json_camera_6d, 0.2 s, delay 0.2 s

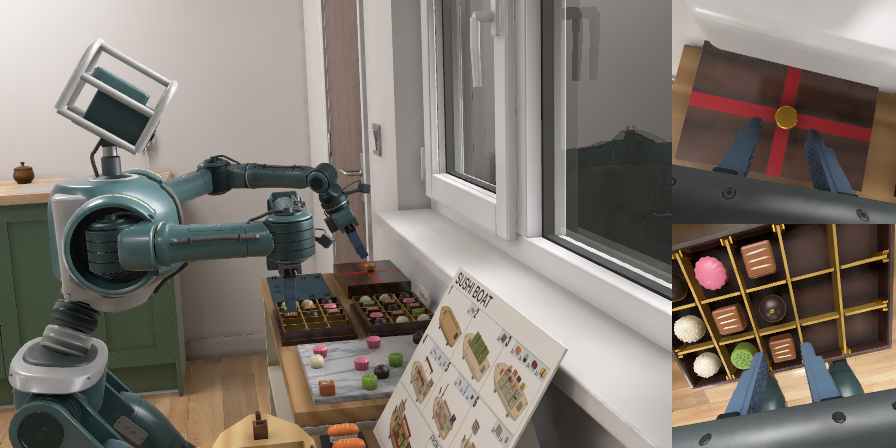R -96 169 1853, 5 99 15, 14 14 -98, 35. L 62 67 2181, 46 86 22, 14 17 -97, 46. Base. Camera 544, -5 -98 -18
{"right": {"position": [-0.096, 0.169, 1.853], "rotation": [0.989, -0.074, 0.129, 0.139, 0.143, -0.980], "gripper": 0.035}, "left": {"position": [0.062, 0.067, 2.181], "rotation": [0.877, -0.478, 0.043, 0.142, 0.172, -0.975], "gripper": 0.046}, "base": [0.000, 0.000, 0.000]}

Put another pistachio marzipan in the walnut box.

{"right": {"position": [-0.050, 0.148, 1.779], "rotation": [0.989, -0.071, 0.130, 0.139, 0.152, -0.979], "gripper": 0.042}, "left": {"position": [0.062, 0.067, 2.180], "rotation": [0.877, -0.478, 0.043, 0.142, 0.173, -0.975], "gripper": 0.046}, "base": [0.000, 0.000, 0.000]}
